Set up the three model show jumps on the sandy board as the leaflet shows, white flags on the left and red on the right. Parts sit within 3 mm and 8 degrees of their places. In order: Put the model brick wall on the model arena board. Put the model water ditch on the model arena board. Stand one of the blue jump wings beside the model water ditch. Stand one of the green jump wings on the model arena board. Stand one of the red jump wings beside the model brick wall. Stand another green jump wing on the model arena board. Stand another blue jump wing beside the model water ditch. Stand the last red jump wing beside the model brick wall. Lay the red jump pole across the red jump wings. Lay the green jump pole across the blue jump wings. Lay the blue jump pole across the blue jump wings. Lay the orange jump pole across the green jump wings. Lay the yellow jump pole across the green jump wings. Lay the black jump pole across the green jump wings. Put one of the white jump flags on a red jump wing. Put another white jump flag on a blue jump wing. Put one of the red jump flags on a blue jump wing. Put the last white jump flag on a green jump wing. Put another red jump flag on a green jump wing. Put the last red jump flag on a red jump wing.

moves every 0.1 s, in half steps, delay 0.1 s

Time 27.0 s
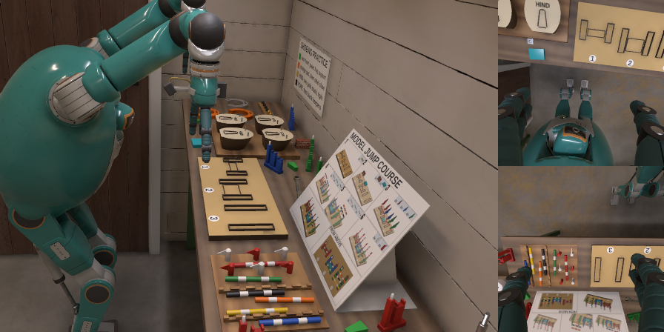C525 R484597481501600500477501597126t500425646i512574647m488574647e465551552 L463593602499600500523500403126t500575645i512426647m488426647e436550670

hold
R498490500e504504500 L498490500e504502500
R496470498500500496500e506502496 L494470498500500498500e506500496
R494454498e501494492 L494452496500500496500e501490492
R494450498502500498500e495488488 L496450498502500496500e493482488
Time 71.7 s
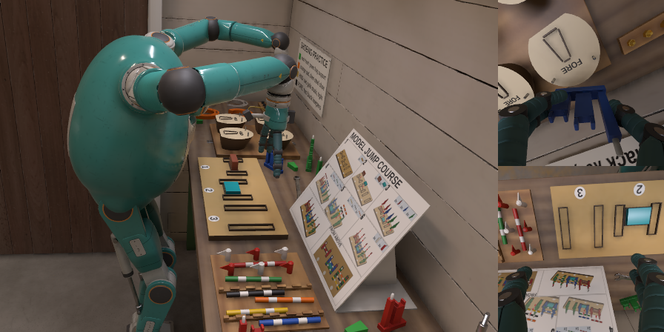C525 R526621519500600500484500599126t500425646i512574647m488574647e474565465 L545635689517598496542496591063t500545645i512474645m488456647e468576724

L448500386498532502500i500501500
L446500388498532502500
L446500390498534502500t500488499
L446500390498534502500
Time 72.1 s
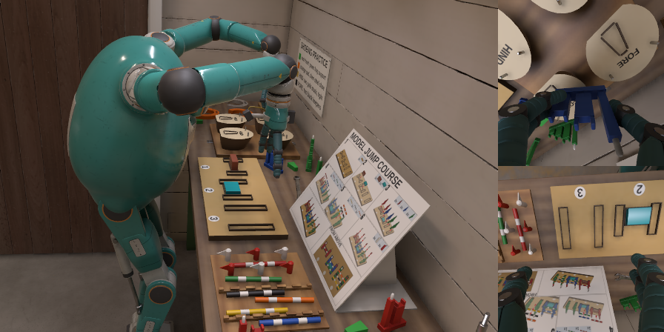C525 R526621519500600500484500599126t500425646i512574647m488574647e474565465 L534635664514599492563497578063t500544645i512474645m488456647e472575721

L444500391498534502500t500489499m500516498
L444500391498534502500
L446500390498532500500e555498446
L450500388498532500500t500490500i500499500m500515499e558496435
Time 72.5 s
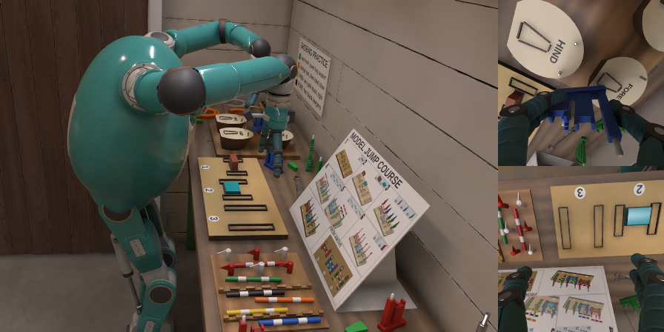C525 R526621519500600500484500599126t500425646i512574647m488574647e474565465 L522635639510599488581498559063t500544645i512474645m488456647e482576713

L452500386498532500500
L456500385498532500500t500491500
L462502384496530501500t500490499m500517498
L467500381496528499500t500488499i500501500m500518498
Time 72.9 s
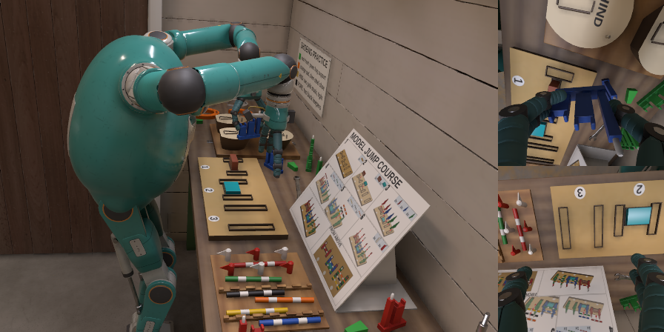C525 R526621519500600500484500599126t500425646i512574647m488574647e474565465 L511635614508599485593498538063t500545646i512473645m488456647e496575696

L473500379496528499500t500487499i500502500m500519498
L477512378498526498500
L482530385498524498500
L488552411496520499500t500488499i500499500m500517499
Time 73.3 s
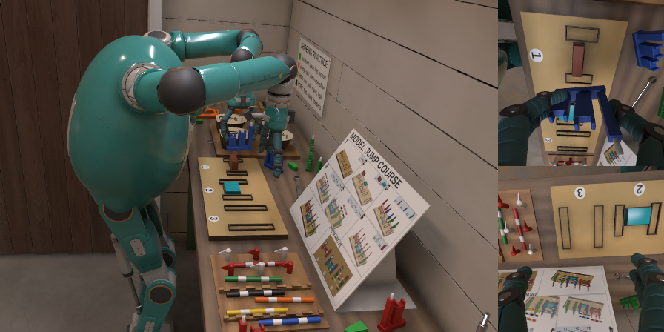C525 R526621519500600500484500599126t500425646i512574647m488574647e474565465 L505636587505598482598498517062t500544646i512475645m488456647e506577672

L492566439496516499500t500489499m500516499e508538444
L496562470498510500500t500490499i500498500e504532471
L499548490498504500500m500517498
L500526500498502498500
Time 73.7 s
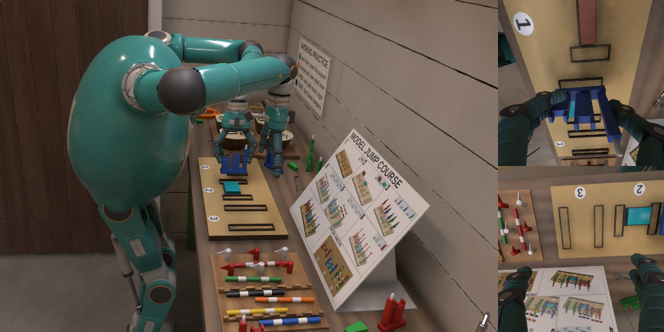C525 R526621519500600500484500599126t500425646i512574647m488574647e474565465 L503649572503598481600498505062t500544646i512474645m488455647e508584658

hold
hold
Lt500488499i500501500m500518498
L500500500500500502500
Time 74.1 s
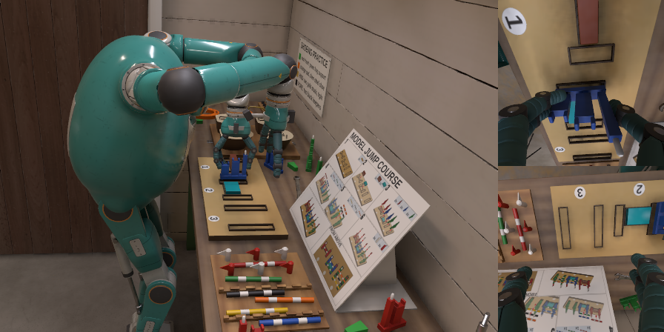C525 R526621519500600500484500599126t500425646i512574647m488574647e474565465 L503652572503598480600497504063t500545646i512473645m488456647e508586658

L504504499497500508500
L508508499494502513500
L506510501495502511500
L504508501t500489499m500516499
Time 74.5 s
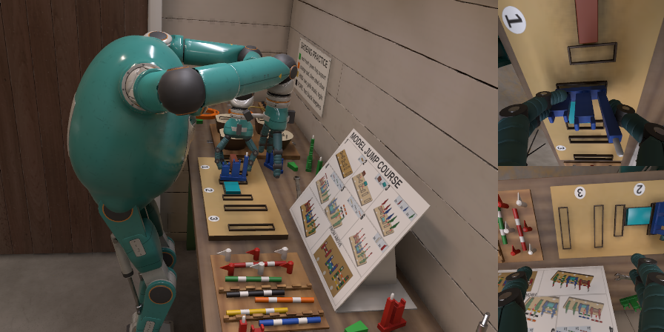C525 R526621519500600500484500599126t500425646i512574647m488574647e474565465 L503654572497597477600504503063t500545646i512474645m488456647e508589659

L504506499
L504504499
L500506500501500494500
L496508501502500488500
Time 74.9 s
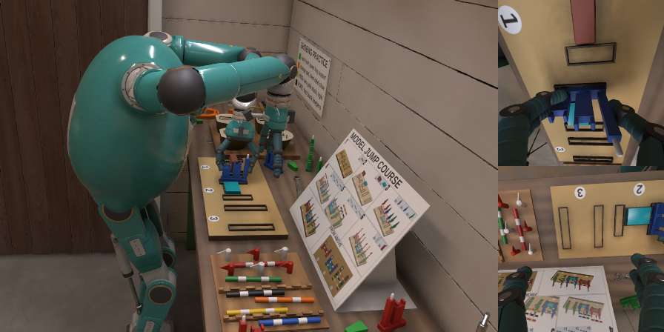C525 R526621519500600500484500599126t500425646i512574647m488574647e474565465 L504655572496597477600505503062t500544645i512474645m488455647e508590660

L496508501501500490500t500491499i500499500m500516498
L496506499
L498504500500500498500t500492500m500515499
Lt500491500i500499500m500516499
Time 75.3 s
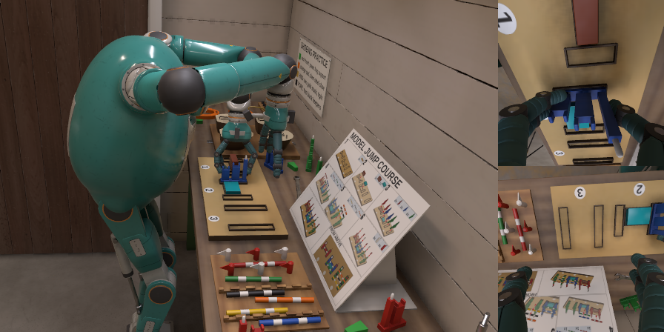C525 R526621519500600500484500599126t500425646i512574647m488574647e474565465 L503657572502597478600499503063t500545645i512473645m488456647e508590659

Lt500490500m500517499
Lt500488499i500501500m500517498
Rt500504500i500496500m500496500 L500502500t500491500m500513499
R503494504500498500500t500512500i500488500m500488500 Lt500497500i500501500m500505500
R507488507500496500500 L500504500t500501500i500499500m500499500
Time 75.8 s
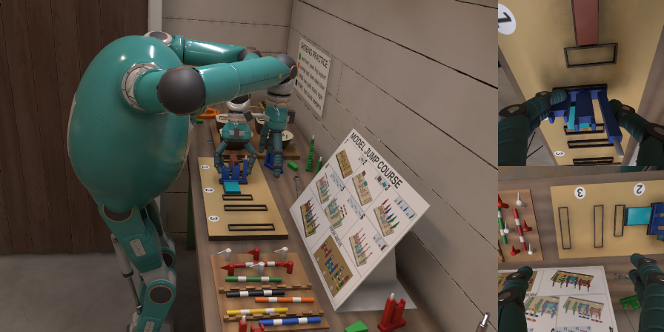C525 R526621519500600500484500599126t500427646i512571647m488571647e474565465 L503657572503597478600498503063t500545645i512474645m488456647e508590659

R512488514500492500500t500510499i500489499m500489499 Lt500502500i500497500m500498500
R517490520498488500500t500507499i500490499m500490499 L500504500t500504500i500495500m500497500
R521492523498484498500t500506500i500489500m500489500 Lt500504500i500494500m500496500
R524492527498480498500t500506500i500488500m500488500 L500498500t500511500i500479501m500488500
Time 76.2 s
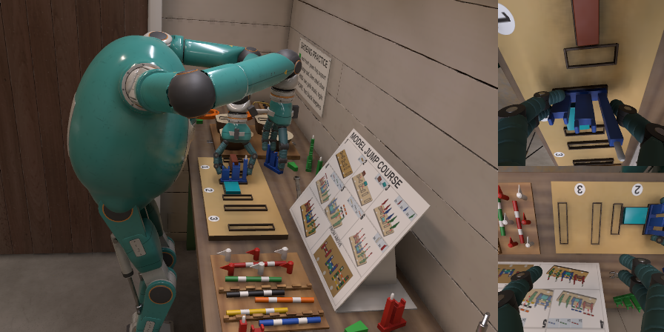C525 R529618523500600499476500597099t500440645i512556646m488556646e479567466 L503657572502597478600498503069t500548646i512471645m488453647e508590659

R526494531498478498500t500506500i500487500m500487500 L498476500t500509500i500476501m500490500
R529494534498476498500t500508500i500488500m500488500 L498448500t500505500m500495500
R529496534496472499500t500508500i500488500m500488500 L500418500i500489500
R529498534496470501500t500509500i500488500m500488500 L503402510502500500500
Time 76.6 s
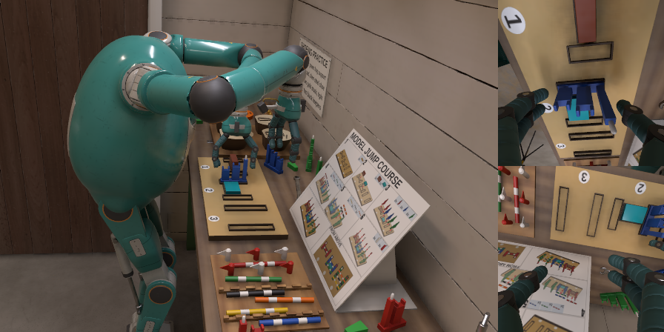C525 R535617530501600498460503591078t500448645i512542646m488542646e489570470 L503649572502597478600498503093t500556646i512448647m488444647e508587659

R529498534496470501500t500509500i500488500m500488500 L509420549504506499500
R527498533496470499500t500509500i500488500m500488500 L517450591504512499500
R527498535496470499500t500509500i500488500m500488500 L520474614506514497500
R527498535496468501500t500512500i500495500m500495500 L519484621508516497500
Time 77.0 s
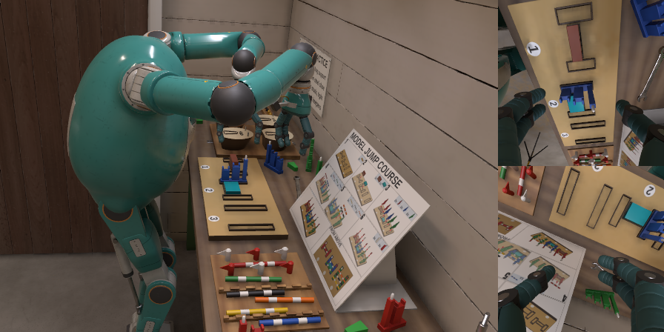C525 R541616537502600495440505579054t500458646i512529647m488529647e499573477 L506634586502598480600497497094t500556646i512445647m488444647e507577669

R527498533496468501500t500512500i500495500m500495500 L510486618508520497500
R526498531496468501500t500512500e531500532 L500488617508520497500
R526498531496468501500t500502500e527490533 L490486618508520499500e443484597
R527498533496468501500t500509498i500491498m500491498e525486533 L482488618510520499500
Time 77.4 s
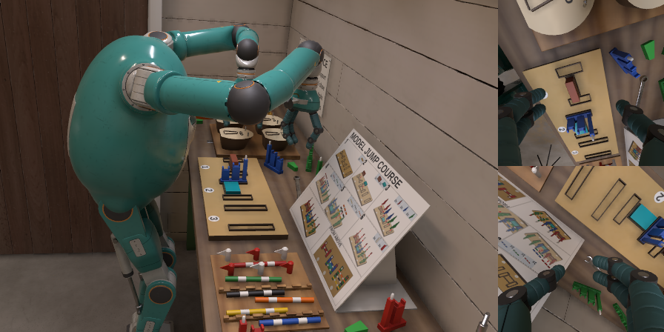C525 R547616544503600493422507562034t500472646i512523647m488523647e507575485 L507631612502599484598495483094t500556646i512445647m488444647e498576693

R527498533496468499500t500503500i500499500m500499500e523492533 L475486614510522499500
R526500531496466501500t500510497i500494498m500494498e525498535 L471488615510522499500
R526498531496466501500t500501501i500504501m500504501e523490535 L470486615508522499500
R526500531494468501500t500501501i500503501m500503501e521486535 L470490615508522501500
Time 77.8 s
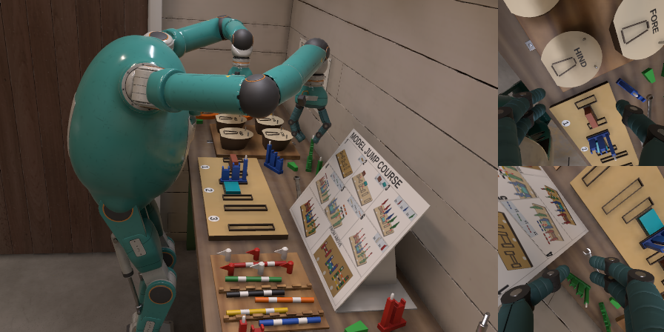C525 R553616551504599490409508540023t500478644i512518645m488518645e512573492 L501628638501600490594496466094t500556646i512445647m488444647e481572713

R526496531494468501500e519488538 L473486615510522499500
R526498531494468501500 L478486616510520499500
R528500530494468503500 L482488618508518501500
R529498532496468503500e518490540 L488488615506518501500
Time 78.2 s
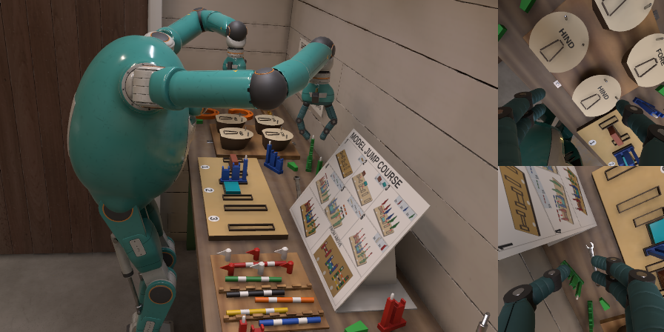C525 R559615558506599487402508516027t500477646i512521647m488521647e517571501 L495625664501600496588497452094t500556646i512445647m488445647e457569728

R529498532496470503500e513480539 L490490606506516501500
R527498533494470501500e514486542 L493496592506512501500
R527500533494470501500e516496544 L495506565504508499500
R529498532494470503500 L498510541
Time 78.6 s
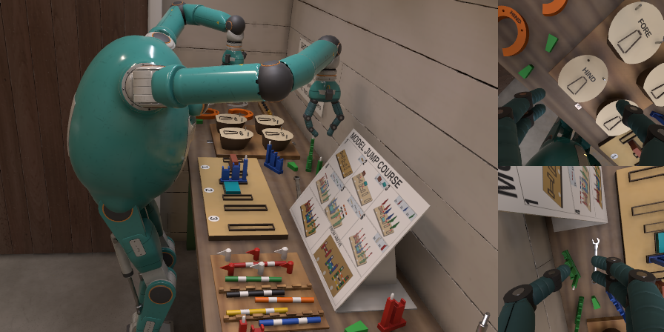C525 R565615565507599485401506492027t500477646i512522647m488522647e521568510 L493623686500600499582500443094t500556646i512445647m488445647e435565732

R529500534496472503500 L499510518502502500500
R529500534496474503500 L501502504
R526502531496478503500
R524502527496480501500
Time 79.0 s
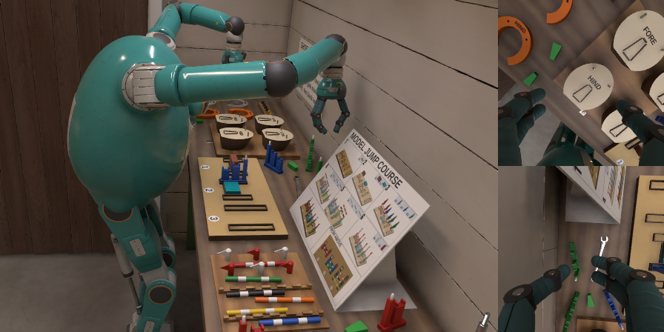C525 R571615573508598483404503471027t500477646i512522647m488522647e524569520 L493625690500600500581500442094t500556646i512445647m488445647e431565732

R521502523496482501500 L500500500
R519502522496486501500
R517504518498490500500
R512506514498492500500
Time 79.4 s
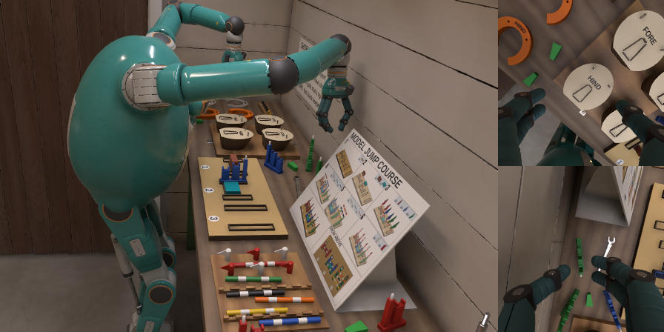C525 R576615578509598481408501460027t500477646i512522647m488522647e525569529 L493625690500600500581500442094t500556646i512445647m488445647e431565732

R510508511498494500500
R505508507500496500500
hold
R500502500
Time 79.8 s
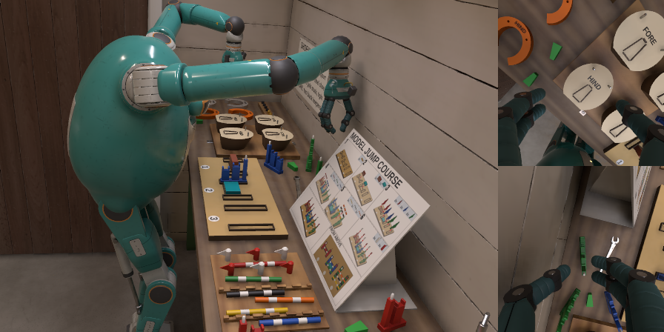C525 R577617580509598481410500456027t500477646i512522647m488522647e526570532 L493625690500600500581500442094t500556646i512445647m488445647e431565732

hold
hold
R498522500
R496546503
R496566503
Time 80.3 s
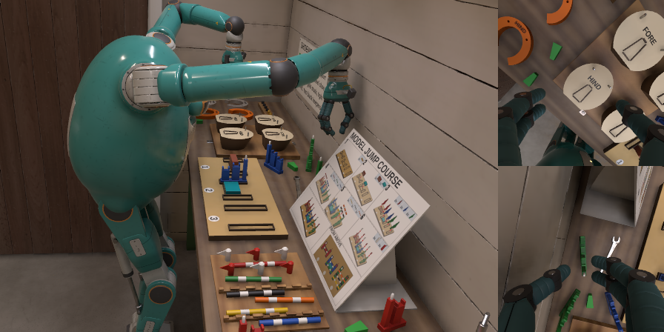C525 R577620580509598481410500456027t500477646i512522647m488522647e526571532 L493625690500600500581500442094t500556646i512445647m488445647e431565732

R496574503
R496580501e503534495
R498582500e502534498
R500582500e502538500
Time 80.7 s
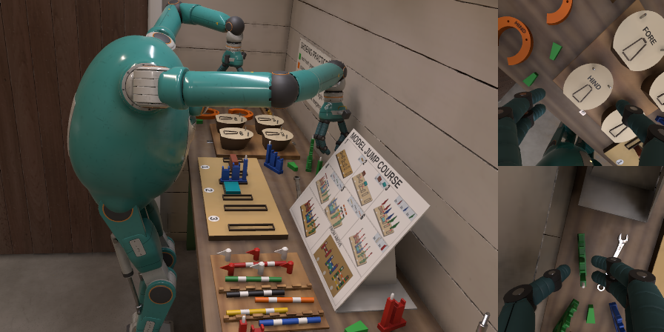C525 R576637580509598481410500456027t500477646i512522647m488522647e527579531 L493625690500600500581500442094t500556646i512445647m488445647e431565732

R498582500
R500576500
R500568500
R500554500
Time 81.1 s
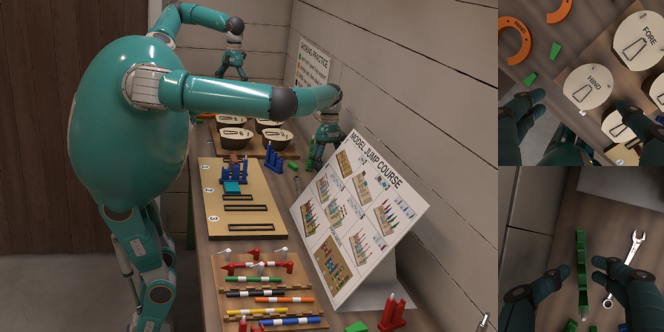C525 R576654580509598481410500456027t500477646i512522647m488522647e527588531 L493625690500600500581500442094t500556646i512445647m488445647e431564732

R500536500
R500518500
hold
hold
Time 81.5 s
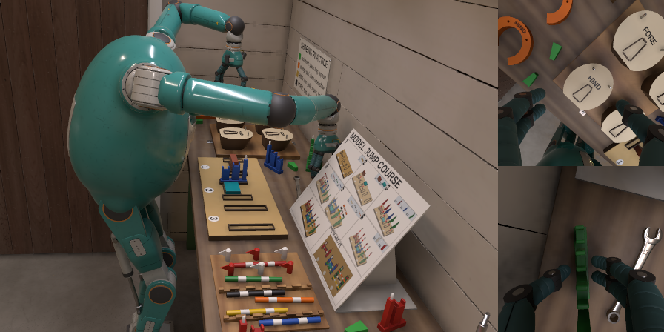C525 R576661580509598481410500456027t500477646i512522647m488522647e527592531 L493625690500600500581500442094t500556646i512445647m488445647e431564732

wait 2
Rt500505500i500496500m500496500
Ri500495500m500495500
Rt500505500i500495500m500495500
Rt500505500i500495500m500495500
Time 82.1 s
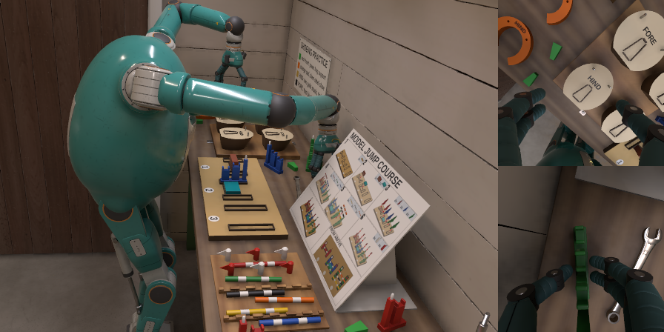C525 R576661580509598481410500456020t500481646i512518647m488518647e527592531 L493625690500600500581500442094t500556646i512445647m488445647e431564732

Rt500505500i500495500m500495500
Rt500505500i500495500m500495500
Rt500505500i500495500m500495500
Rt500505500i500494500m500494500
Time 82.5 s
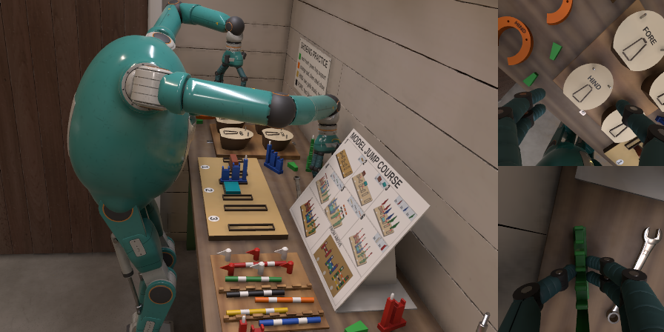C525 R576661580509598481410500456010t500486646i512513647m488513647e527592531 L493625690500600500581500442094t500556646i512445647m488445647e431564732

Rt500503499i500497499m500497499
Rt500509496i500494497m500494497
Rt500514493i500490495m500490495
Rt500516492i500489495m500489495
R500496500i500488495m500488495
R498476500500504500500
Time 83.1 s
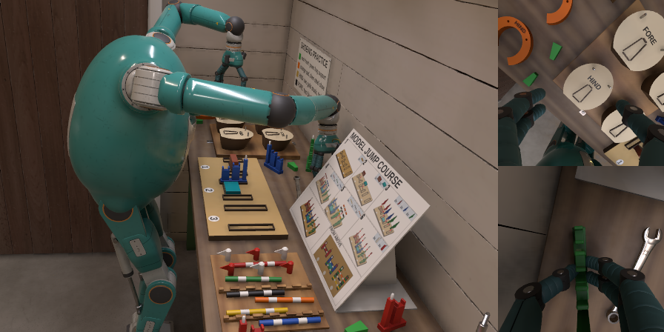C525 R576661580509598481410500456006t500488645i512512647m488512647e527592531 L493625690500600500581500442094t500556646i512445647m488445647e431564732

R495452497502510500500
R482432484504522499500
R463424469506536501500
R445440449506546501500e487464423
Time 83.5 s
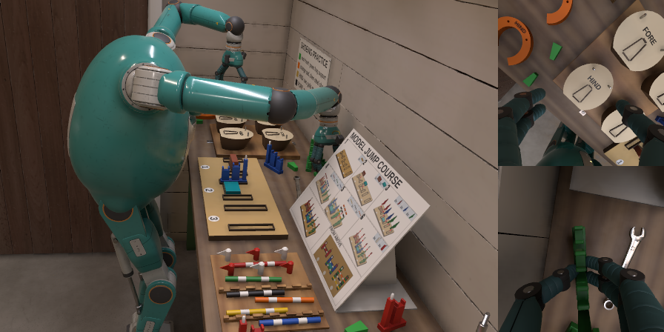C525 R574652579508598482407501464006t500489645i512512647m488512647e527588528 L493625690500600500581500442094t500556646i512445647m488445647e431564732

R429466437506550501500e477474408
R424488430506554501500e471488405
R425494428506558501500e463490408
R429504425505560503500
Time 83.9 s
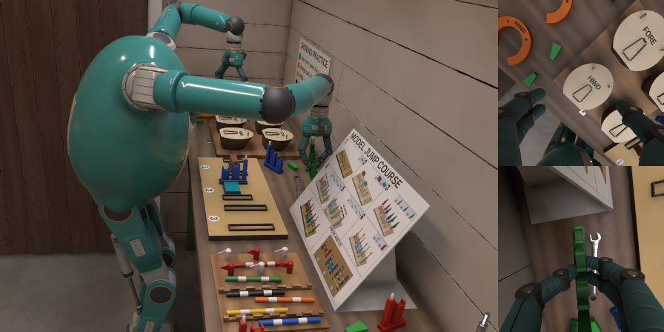C525 R560642566503599485400503501006t500489645i512512647m488512647e522582509 L493625690500600500581500442094t500556646i512445647m488445647e431564732

R437500422505560503500
R442500417503560504500
R447500412501562504500
R451500412501562506500
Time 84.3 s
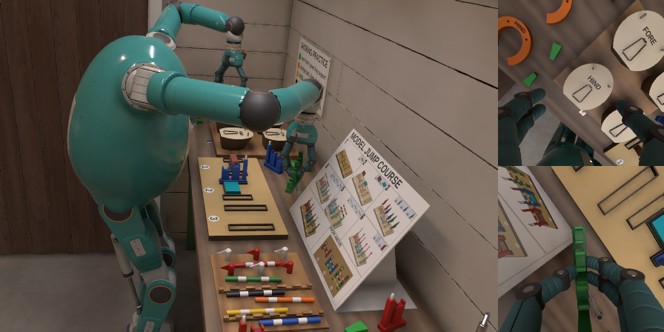C525 R546643549495599489411501545006t500489645i512512647m488512647e512580490 L493625690500600500581500442094t500556646i512445647m488445647e431565732

R451500412501560506500
R449500410499558506500
R446500413497556506500
R442502413495552507500
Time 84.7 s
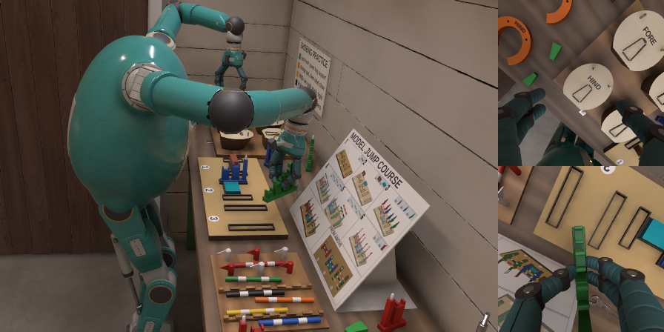C525 R535643529487599493441498580006t500489645i512512647m488512647e496576474 L493625690500600500581500442094t500556646i512445647m488445647e431565732

R438506418495548505500
R446520431497542505500
R458536445497532505500
R476542469497520505500
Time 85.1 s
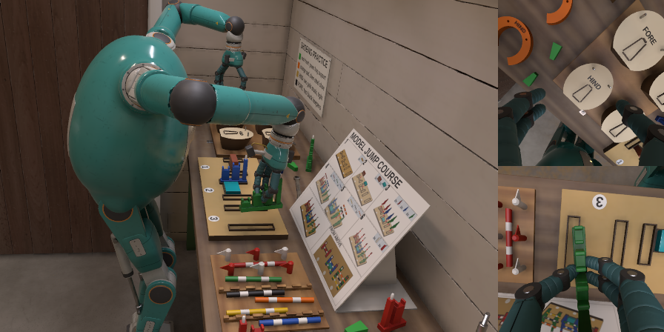C525 R522645511482598496474499597006t500489645i512512647m488512647e478570465 L493625690500600500581500442094t500556646i512445647m488445647e431564732

R492536489498510502500
R500522498
hold
hold
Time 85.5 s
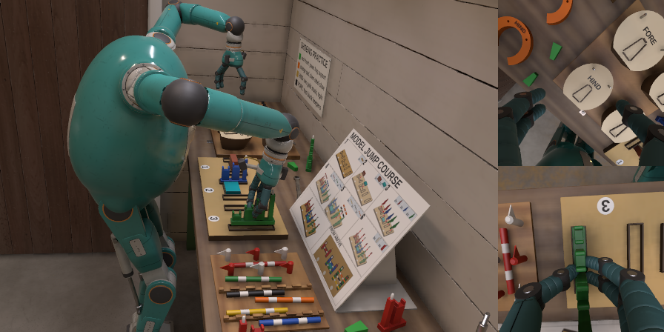C525 R519653507479598497484500599006t500489645i512512647m488512647e476571464 L493625690500600500581500442094t500556646i512445647m488445647e431565732

hold
R500500498502500498500
R497502496507502495500
R495504497507502495500
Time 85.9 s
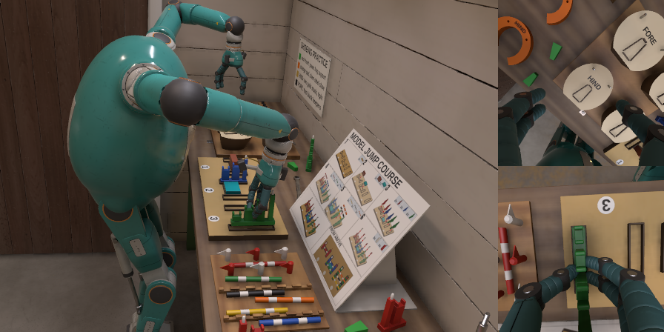C525 R519653507480598498484499599006t500489645i512512647m488512647e475570464 L493625690500600500581500442094t500556646i512445647m488445647e431565732

R498508498
R498508500502500498500
R496506499
R496504499500500502500
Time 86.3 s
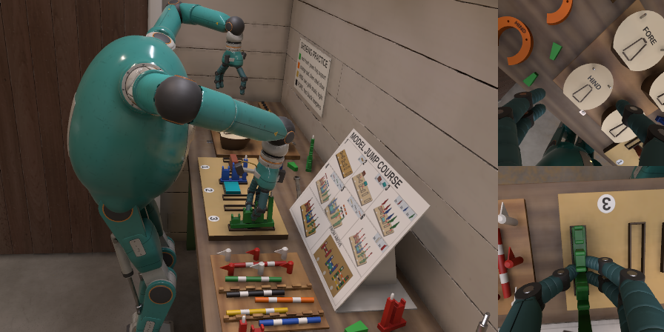C525 R518654507483598501485496599006t500489645i512512647m488512647e473569463 L493625690500600500581500442094t500556646i512445647m488445647e431565732

R500506500499500506500
R502508502497500508500
R502510500499500506500
R502508500
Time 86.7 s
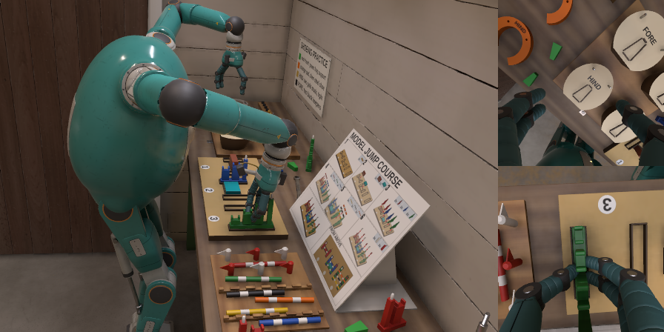C525 R518656507479598500485496599006t500489645i512512647m488512647e475571463 L493625690500600500581500442094t500556646i512445647m488445647e431565732

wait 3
R500502500t500511495i500490496m500490496
Rt500504499i500497499m500497499
R500504500t500499500i500501500m500501500
Rt500498500i500502500m500502500
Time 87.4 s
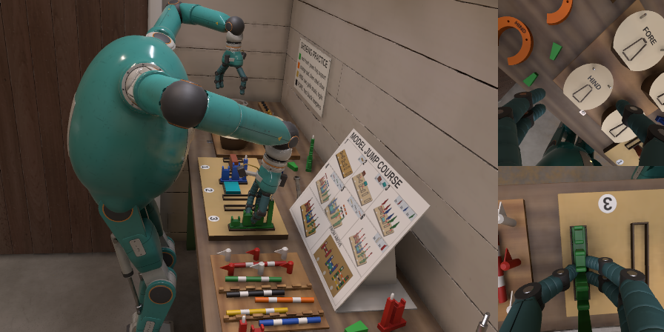C525 R518656507478598501485496599007t500488645i512512647m488512647e476572463 L493625690500600500581500442094t500556646i512445647m488445647e431565732

Rt500497500i500503500m500503500
R500498500t500496500i500504500m500504500
R500478500t500491500i500509500m500509500
R500456500i500507500m500507500
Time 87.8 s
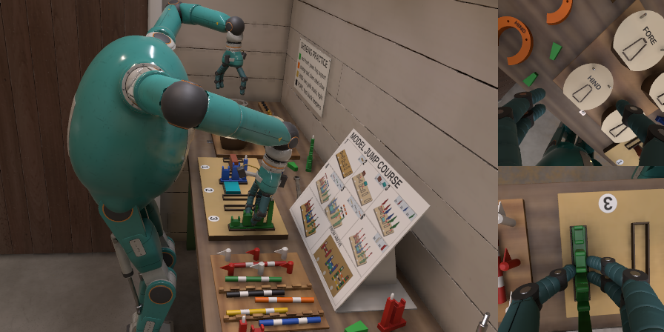C525 R518656507478598501485496599014t500484646i512516647m488516647e476572463 L493625690500600500581500442094t500556646i512445647m488445647e431565732

R500434500
R500422502
R500432500
R500450500
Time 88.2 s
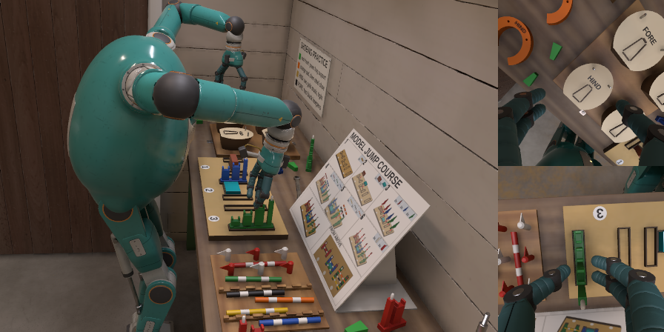C525 R518641507479598501485496599027t500477646i512522647m488522647e472567463 L493625690500600500581500442094t500556646i512445647m488445647e431565732

R500472500
hold
hold
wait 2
B500499500
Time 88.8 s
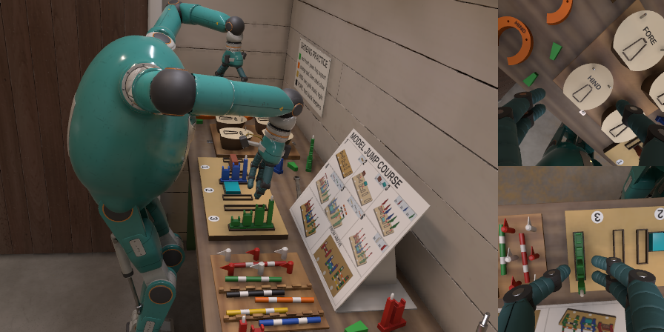C525 R518636507478598501485496599028t500477646i512522647m488522647e471566463 L493625690500600500581500442094t500556646i512445647m488445647e431565732

B500496500
B500491500
R502502498 B500484500
B500478500
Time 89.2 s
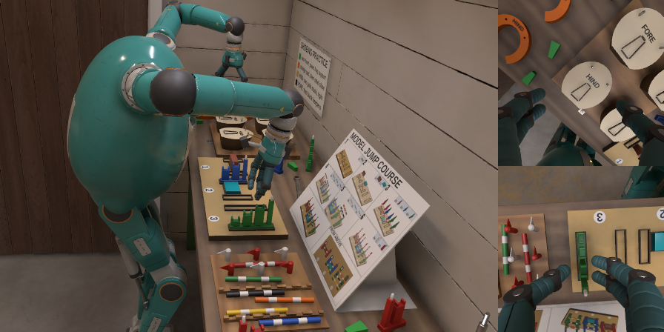C525 R518636504478598500485496599028t500477646i512522647m488522647e471566461 L493625688500600500581500442094t500556646i512445647m488445647e431565730

B501473500
B501469500
B501467500
B501466500
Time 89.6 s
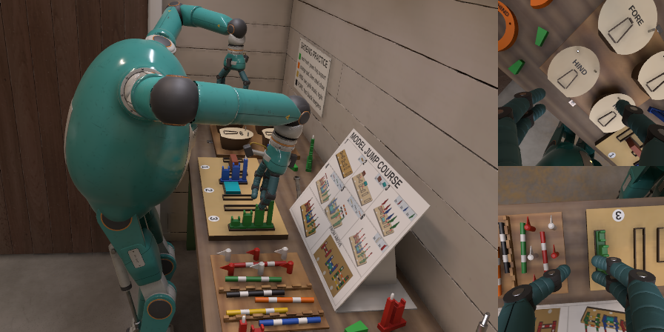C525 R521636492478598500485496599028t500477646i512522647m488522647e473566450 L496625675500600500581500442094t500556646i512445647m488445647e433565719

B500467500
B500469500
B501472500
B501477500
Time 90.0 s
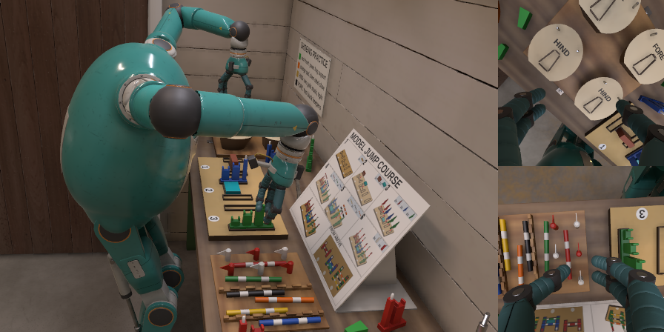C525 R523637477478598501485496599028t500477646i512522647m488522647e476566436 L498625661500600500581500442094t500556646i512445647m488445647e436565705

B500482500
B500488500
hold
hold
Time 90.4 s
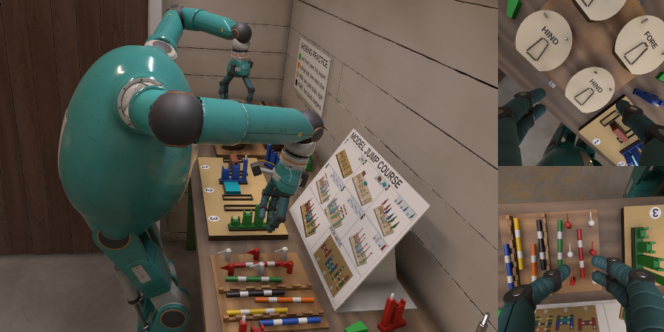C525 R525637470478598501485496599028t500477646i512522647m488522647e477566427 L499625653500600500581500442094t500556646i512445647m488445647e438565696

hold
hold
hold
hold
